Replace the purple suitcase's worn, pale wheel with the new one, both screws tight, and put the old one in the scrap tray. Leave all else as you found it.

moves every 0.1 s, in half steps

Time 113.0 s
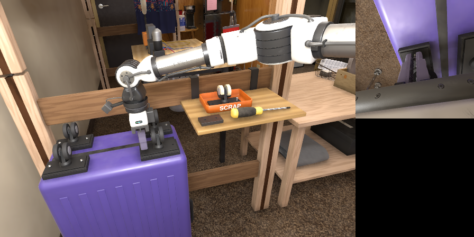C530 R464604394501600497480503598008e551528381

hold
R499502498
R499506498
R500510500
R500512500
hold
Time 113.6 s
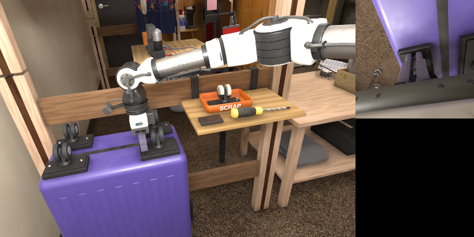C530 R464606394501600497480503598008e551529381

hold
R500502500499498498516
hold
R499502498498500501500
hold
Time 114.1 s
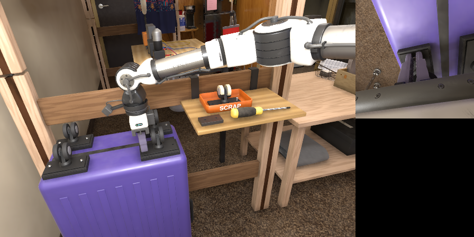C530 R464606394501600498479502598008e551529381

hold
hold
hold
hold
R499468504504500499500
R502430506506502500500
